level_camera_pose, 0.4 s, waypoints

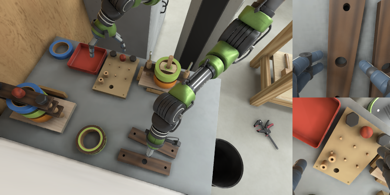R -133 566 482, -2 100 -5, 93 4 36, 120, tips 0 -69 146, 12 68 147, -12 68 147. L 69 679 118, 1 100 2, -40 2 -92, 60, tips 0 39 146, 12 -38 147, -12 -37 147. Base. Camera 1521, 5 91 42, 100 -6 0
R467642370498600495593504536120t500500500i500500500m500500500 L517670280501600502460502408060t500500500i500500500m500500500 B500500500

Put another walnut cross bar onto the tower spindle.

R467642370498600495593504537120 L517671280501600502460502408051t500495500i500505500m500505500
